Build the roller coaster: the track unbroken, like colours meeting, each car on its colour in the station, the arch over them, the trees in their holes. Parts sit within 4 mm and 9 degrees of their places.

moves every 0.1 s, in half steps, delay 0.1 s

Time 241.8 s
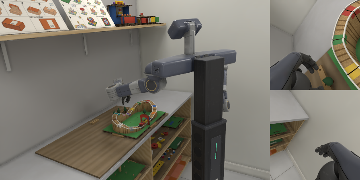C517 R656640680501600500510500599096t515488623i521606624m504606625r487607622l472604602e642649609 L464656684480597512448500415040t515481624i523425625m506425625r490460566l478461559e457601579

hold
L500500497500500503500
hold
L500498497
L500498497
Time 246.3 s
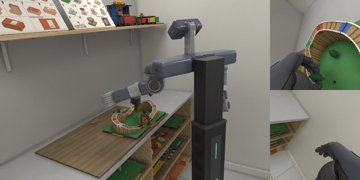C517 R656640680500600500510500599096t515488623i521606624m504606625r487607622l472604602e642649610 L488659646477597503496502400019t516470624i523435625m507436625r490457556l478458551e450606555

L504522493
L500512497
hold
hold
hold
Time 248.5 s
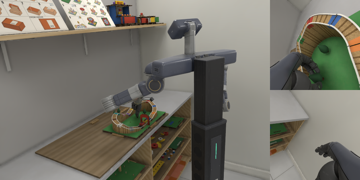C517 R656640680500600500510500599096t515488623i521606624m504606625r487607622l472604602e642649609 L489669644479598502497501400019t515470624i524436625m506436625r490457556l478458551e452611553

L500508497t501490497i499503499m500505498
Lt500497500i500501500m500502500
Lt500501500i500499500m500499500
Lt500502500i500498500m500498500
Lt500503500i500497500m500497500
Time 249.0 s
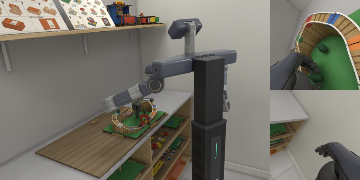C517 R656640680500600500510500599096t515488623i521606624m504606625r487607622l472604602e642649609 L489670644479598502497502400022t515471624i524435625m506435625r490457556l478458551e452611553

hold
L500496497t500504500i500497500m500496500r500500501
L501486499t500504500i500497500m500496500r500503503l500501501
L500472500r500502506l501502505
L497454500r500501504l500501504e489472506
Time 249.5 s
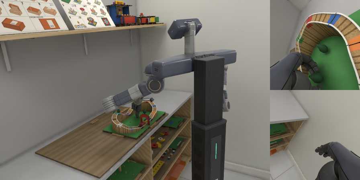C517 R656640680500600500510500599096t515488623i521606624m504606625r487607622l472604602e642649609 L489668644479598502497501400031t514476624i524430625m506430625r490459558l478459552e452611553

L493442505500496500500t501504500i500496500m500496500r499499505l500501503e486464512
L470446524500488494500l501502503e489468515
L443456546500480492500r500499503l501501503e494474522
L428472556501472490500t500501500r500500502e499484526
L425484559501470487500l500500502e504496531
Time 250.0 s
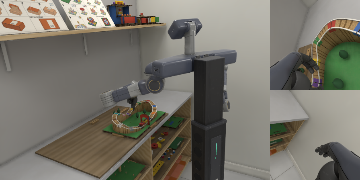C517 R656640680500600500510500599096t515488623i521606624m504606625r487607622l472604602e642649609 L480656651484599500509501400039t515480624i524426625m506426625r490459564l479461558e450603556

L425490559502468489500r500501501e506496535
L427494558504468487500r500501501l500500501e508498536
L427498558505470488500e511500539
L425502556504472490500e514500542
L435506549504476493500e514500542
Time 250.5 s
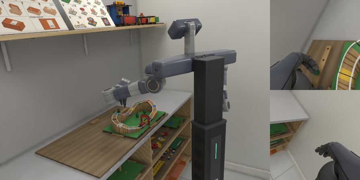C517 R656640680500600500510500599096t515488623i521606624m504606625r487607622l472604602e642649609 L460654668496600498537500407040t515480624i524426625m506426625r490460566l478461559e452602566

L448510540504484496500
L466516526504492498500
L480516514503496500500
L492510503
L499502499
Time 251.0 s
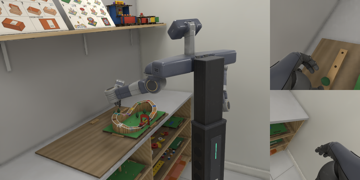C517 R656640680501600500510500599096t515488623i521606624m504606625r487607622l472604602e642649609 L450658677500600500547500412040t515480624i524426625m506426625r490460566l478461559e455603574

hold
hold
L501510499
L501520499
L501530499
L500538497500500500500
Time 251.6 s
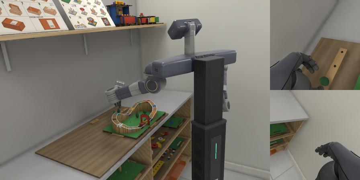C517 R656640680500600500510500599096t515488623i521606624m504606625r487607622l472604602e642649609 L450660677500600500547500412040t515481624i524426625m506426625r490460566l478461559e455605574

L500542497
L500536500t500496500i500503501m500504500e507510507
L501524499t500488500i500511501m500512500
L500514497t500488500i500511500m500512500
Lt500489500m500510500
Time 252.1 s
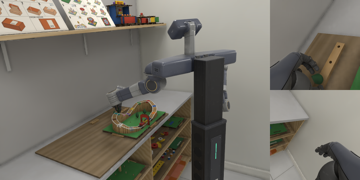C517 R656640680501600500510500599096t515488623i521606624m504606625r487607622l472604602e642649609 L450670677500600500547500412031t515476624i524430626m506430626r490460566l478461559e457608575

Lt500501500m500501500
Lt500495498i499504499m500501498r500500499
Lt501489496i498506498m500504497r500500497l501499498
Lt502485495i498507498m500506497
Lr500500497l501499497
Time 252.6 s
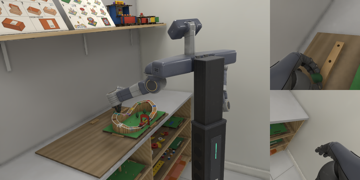C517 R656640680500600500510500599096t515488623i521606624m504606625r487607622l472604602e642649609 L450671677500600500547500412019t515471624i524436625m506437625r490460565l479461559e457609575

Li499508498m500506498r500500497
Lt501487497i499509498l500500498
L500492497r500500497l500500498
L501484499
L500470497t501487496r500499497l500499498
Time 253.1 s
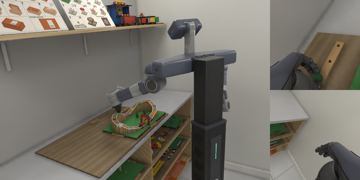C517 R656640680500600500510500599096t515488623i521606624m504606625r487607622l472604602e642649609 L450671677500600500547500412019t515470624i524436626m506437625r490460561l479460555e457609575

L500464497
L500474497r500499498l500499498
hold
hold
Lr500499499l500499499
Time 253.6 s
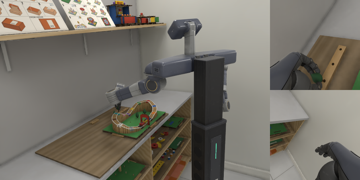C517 R656640680500600500510500599096t515488623i521606624m504606625r487607622l472604602e642649609 L450665677500600500547500412019t515470624i524437626m506437625r490459557l478459552e456607574

L501496496
L506486487
L514474472r500499499
L522468452501500499500e482494457
L530466433503500497500e478494440
L538466419503500497500e481498429
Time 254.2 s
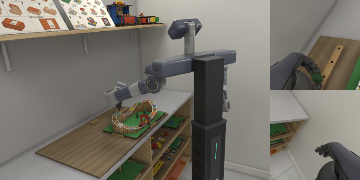C517 R656640680500600500510500599096t515488623i521606624m504606625r487607622l472604602e642649609 L453660671500600501547500412019t515470624i524437626m506437625r490457556l478458551e454606568

L545468408503500497500e486504423
L547470405501500496500e490506418
L549472404501500496500e496506421
L550480402501500496500e501508418
L547494403501500496500e510514415
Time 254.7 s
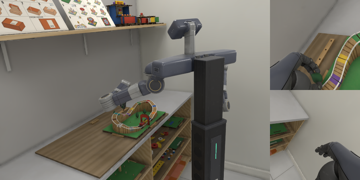C517 R656640680500600500510500599096t515488623i521606624m504606625r487607622l472604602e642649609 L464651647503600504548502412018t515470624i524437626m506437625r490457556l478458551e450607546

L541520413501500496500e520526421
L535544432e525532431
L523554456500502497500
L512554478
L505542491
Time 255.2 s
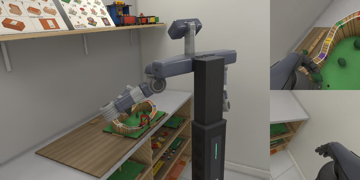C517 R656640680500600500510500599096t515488623i521606624m504606625r487607622l472604602e642649609 L474658627506600506548502412018t515470624i524437626m506437625r490457556l478458551e455613527

L503526497500500500500
hold
L501502496
hold
hold
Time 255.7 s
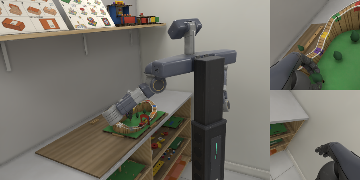C517 R655640680501600500510500599096t515488623i521606624m504606625r487607622l472604602e642649609 L475665626506600506547502412018t515470624i524437626m506437625r490457556l478458551e458617524

L500500500
L500504500
L501508499
L500510497
L500510497
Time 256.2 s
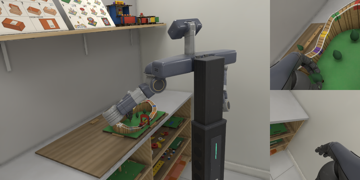C517 R655640680501600500510500599096t515488623i521606624m504606625r487607622l472604602e642649609 L475666626506600506547502412018t515470624i524437626m506437625r490457556l478458551e458618524

L501508499t503487496
L501506499
L501506499501500501500
hold
Lt501487496m500504499
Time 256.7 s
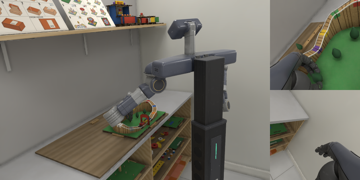C517 R655640680501600500510500599096t515488623i521606624m504606625r487607622l472604602e642649609 L475668626505600506547503412018t516470624i524436626m506437625r490457556l478458551e459619524

hold
hold
L501504499
L501508499
L500510497
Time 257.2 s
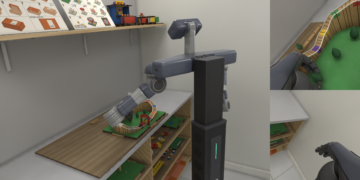C517 R655640680501600500510500599096t515488623i521606624m504606625r487607622l472604602e642649609 L475669626505600506547503412019t515470624i524436626m506437625r490457556l478458551e459619524

Lt501490498i499507498m500504499
L501504499t500497499i500502499m500501499
Lt500501500i500499500m500499500
Lt500502500i500498500m500497500
Lt500503500i500496500m500496500
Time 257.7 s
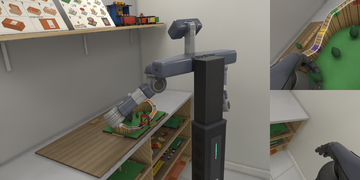C517 R656640680501600500510500599096t515488623i521606624m504606625r487607622l472604602e642649609 L475670626505600506547503412022t515472624i524435626m506435625r490457556l478458551e460620524

Lm500497500
Li500496500m500498500r500500501l500500501
Li499498500r500500503l501502503
L500496497t500503500i499497500m500496500r500501503l501503504
L500486497r500502506l500501504e492488503
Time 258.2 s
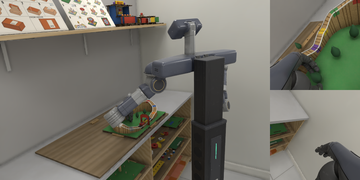C517 R656640680501600500510500599096t515488623i521606624m504606625r487607622l472604602e642649609 L475670626505600506547503412028t515474624i524430626m506432625r490458558l478459553e460620524

L500472497r500501504l500500503
L500454500r500500504l500500503
L496440504500504500500t500504500i500497499m500497500r500500502
L479438524499512501500r500500502l500500502
L459446546496520502500i500498500r500500502
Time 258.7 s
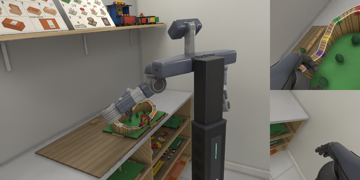C517 R656640680501600500510500599096t515488623i521606624m504606625r487607622l472604602e642649609 L474659627505600506545503411036t515479624i523427625m506427625r490459564l478460558e457615525

L445464564496528502500l501500501e465440551
L439480571497532503500r500501501e473450554
L435492573499532504500l501501501e482466559
L436500571500532506500e489480563
L436504571500530506500e495488571
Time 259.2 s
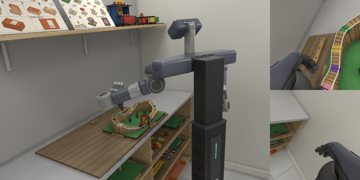C517 R655640680501600500510500599096t515488623i521606624m504606625r487607622l472604602e642649609 L458652646503600501519500402039t515480624i523426625m506426625r490460566l479461560e449601540

L437508570499528504500
L447514560500522503500
L459518546500516503500
L472522528500510503500
L484520515
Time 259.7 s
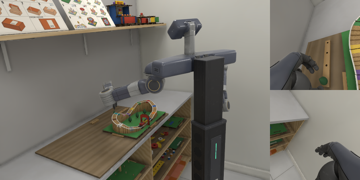C517 R655640680501600500510500599096t515488623i521606624m504606625r487607622l472604602e642649609 L443656662501600499498499400040t515480624i523426625m506426625r490460566l479461560e449601558

L493512505
hold
hold
hold
L500508497
L500518497
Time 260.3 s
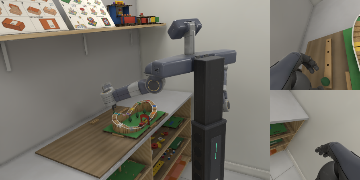C517 R656640680501600500510500599096t515488623i521606624m504606625r487607622l472604602e642649609 L442658664500600500497500400040t515480624i523426625m506426625r490460566l479461560e451603561

L501530499
L501540499e506514505
L501542499
L501534499t500497500i500504500m500504500
L501524499t500489500i500512500m500512500
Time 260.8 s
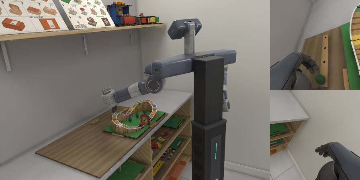C517 R655640680501600500510500599096t515488623i521606624m504606625r487607622l472604602e642649609 L442667664500600500497500400040t515480624i523426625m506426625r490460566l479461560e452607562

L501514499i500512500
L500506497t500490501m500510500
Lt500501501m500501500
Lt501496499i500502499m500501499l500500499
Lt501490496i499504498m500504497r500500497l500500497
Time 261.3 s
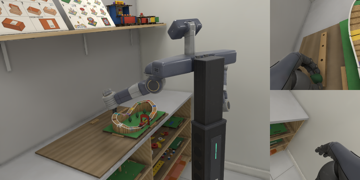C517 R656640680501600500510500599096t515488623i521606624m504606625r487607622l472604602e642649609 L442671664500600500497500400021t514473625i524437626m506437626r490460566l479461560e453609562

Lt502486495i499505498m500506497
Lt501488496r500500497l501500497
Lt501487497i499507499m500508498r500500497l501499497
Lt500488497
L501492499i499507498m500509497r500500497l500500498
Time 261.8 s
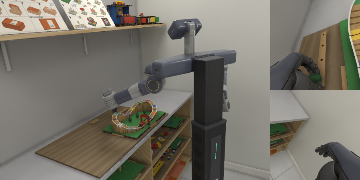C517 R656640680501600500510500599096t515488623i521606624m504606625r487607622l472604602e642649609 L442671664500600500497500400018t516470624i524438626m506436625r491460561l479461555e453609562

L500484497r499500497l500500498
L500470497
L500462497t500489497i499504499m499507497r500499498l500499498
L501472499t500492498i499503499m499506498r500499498
Lt500491498
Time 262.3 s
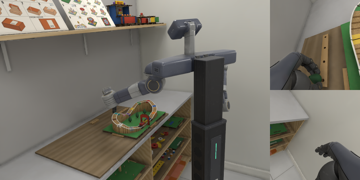C517 R655640680501600500510500599096t515488623i521606624m504606625r487607622l472604602e642649609 L442666664500600500497500400018t515471624i524439625m506436625r490460558l479460553e452607562

Lr500499499l500499499
Li500504499
L500496497t500490497m500507497r500498499l500499499
L503480494500502500500t500489497
L505462488501506501500i499504499e491480492
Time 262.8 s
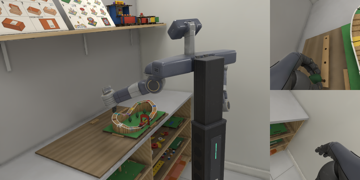C517 R655640680501600500510500599096t515488623i521606624m504606625r487607622l472604602e642649609 L442664664500600500497500400019t515471624i524439625m506436625r490458556l478458551e452606562

L513448474501508501500r499499500e486472474
L522444455500510500500
L530444433499514501500t500488496i499505498
L537450417499518501500t500487496m500508497
L540458410499522501500e497490419
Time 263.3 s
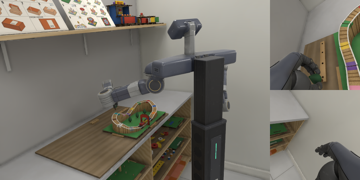C517 R655640680500600500510500599096t515488623i521606624m504606625r487607622l472604602e642649609 L447650652498600500487500401018t515471624i524439625m506437625r490457556l478458551e448601551

L543466407499522501500e501488418
L546472404499522501500i499505499e508496419
L546474404499524501500e515504417
L546480404500524500500e521504420
L546492404500522500500e528506418
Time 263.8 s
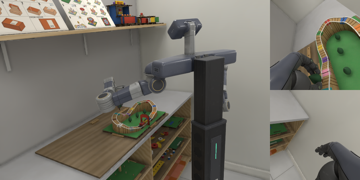C517 R655640680500600500510500599096t515488623i521606624m504606625r487607622l472604602e642649609 L459642627496600501466499406018t515471624i524439625m506437625r490457556l478458551e450599528

L543520410499520501500e536520424
L538548421499520501500e541534437
L528570445500518500500e539540454
L515582468500514500500e530540476
L508574485500508500500
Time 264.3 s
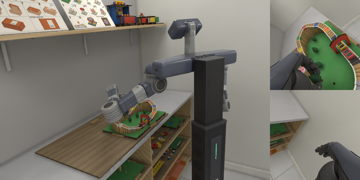C517 R656640680500600500510500599096t515488623i521606624m504606625r487607622l472604602e642649609 L468653607495600502450499413018t515471624i524439625m506437625r490457556l478458551e460606509

L503558494500504500500
L500540497
L501524499
L501510499
hold
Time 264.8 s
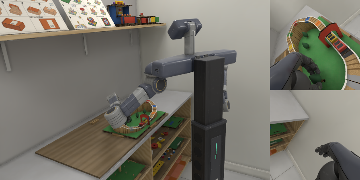C517 R655640680501600500510500599096t515488623i521606624m504606625r487607622l472604602e642649610 L469665606495600502448499415018t515471624i524439625m506437625r490457556l478458551e464613508

hold
L501502499501500499500
L500504497501500496500
L500508497
L500510497
L501510499
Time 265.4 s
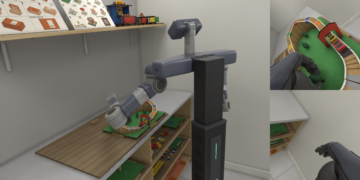C517 R655640680501600500510500599096t515488623i521606624m504606625r487607622l472604602e642649610 L469667606497600502447500415018t515471624i524439625m506437625r490457556l478458551e464614508

L501508499
L501506499
L501506499
hold
hold
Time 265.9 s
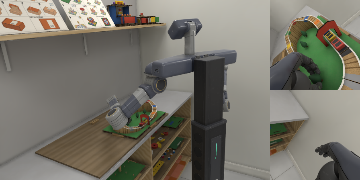C517 R655640680501600500510500599096t515488623i521606624m504606625r487607622l472604602e642649610 L469669605497600502448500415018t515471624i524439625m506437625r490457556l478458551e465615508

hold
L500504500
L500508500
L501510499
L501508499
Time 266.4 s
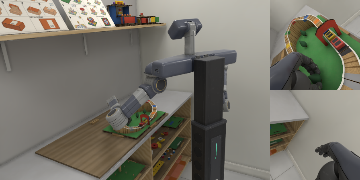C517 R655640680501600500510500599096t515488623i521606624m504606625r487607622l472604602e642649610 L469670606497600502448500415018t515471624i524439625m506437625r490457556l478458551e465616508

L499510499
L499510499
hold
hold
L499504499t500493499i500502500m500504499
L499500499t500499500i500500501m500500501
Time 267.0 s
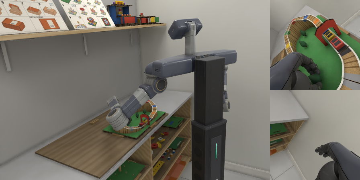C517 R656640680500600500510500599096t515488623i521606624m504606625r487607622l472604602e642649610 L469670605497600503448500415018t515471624i524439625m506437625r490457556l478458551e465616508

Lt500501500i500499500m500499500
L499498499t500499499i500500499m500500499
L500488497t500500499i500499499m500499499e494488500
L501472499t500502500i500498500m500498500
L500452497t500507501i500490500m500493500r500502503l500501503
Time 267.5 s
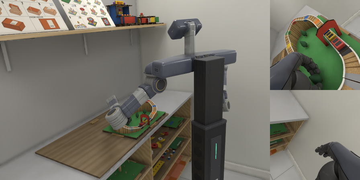C517 R655640680501600500510500599096t515488623i521606624m504606625r487607622l472604602e642649610 L468668606497600502448500415022t515473623i524438625m506435625r490457556l478458551e465615508

L494440495t500506501i500492500m500494500r500502504
L471434485t500512500i500486500m500488500r501503504l501503504
L445434472499500499500t500518500i500482500m500483500r500501505l501501505e490464491
L431436463498500496500i500483500m500484500r500500504l500500503e491460486
L431440457498500496500r500499503l500500503e495462485
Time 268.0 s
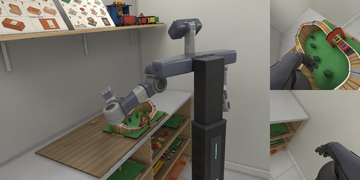C517 R656640680500600500510500599096t515488623i521606624m504606625r487607622l472604602e642649609 L460651601497600502448500415058t515490624i524417626m506417625r490460562l479461557e462608506

L435442450497500497500r500500502e499466483
L440444447r500500502e501468484
L452450449499500499500l501500501e502472486
L464460457r500500501e504478487
L476472467
